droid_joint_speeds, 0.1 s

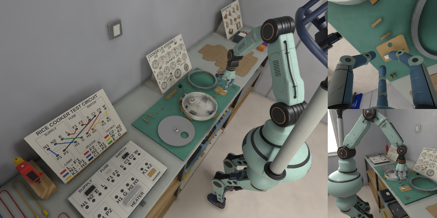R joints 36 31 109 6 36 25, 362 -276 88, -3 0 -100, 42 -91 -1, 32, tips 0 -24 147, 21 12 146, -21 12 146. Torso joints 283. Base. Camera 98 824 967, 39 -55 -74, -79 -62 4

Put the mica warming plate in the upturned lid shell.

[0.14, 0.21, -0.17, 0.05, -0.08, -0.19, 0.77, 0.000, 0.000, 0.000, 0.000, 0.000, 0.000, 0.000, 0.000, 0.000, 0.000, 0.000, 0.000, 0.00]
